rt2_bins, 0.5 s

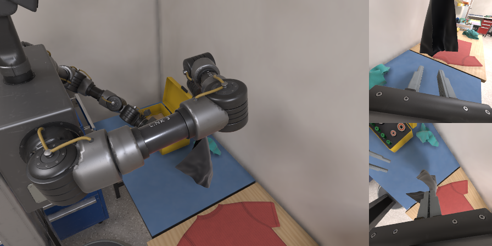R 570 -60 391, 19 6 -98, 88 -44 14, 2. L 488 111 210, 44 -82 -36, -90 -41 -15, 33. Base. Camera 88 -672 1072, 41 64 -65, 85 -52 3

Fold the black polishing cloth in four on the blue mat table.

0 132 129 127 94 134 102 255 112 117 128 122 141 156 179 128 128 128
